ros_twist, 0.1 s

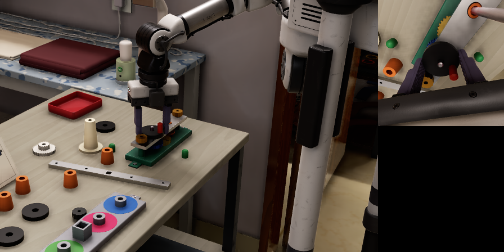R 597 91 64, 0 0 -100, -47 -88 0, 55. Base. Camera -397 1015 716, 62 -66 -43, -71 -70 4

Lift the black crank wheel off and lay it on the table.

twist: {linear: {x: 0.004, y: -0.003, z: 0.113}, angular: {x: 0.00, y: 0.00, z: 0.00}}
gripper: {position: 0.045}
cmd_vel: {linear: {x: 0.000, y: 0.000}, angular: {z: 0.00}}
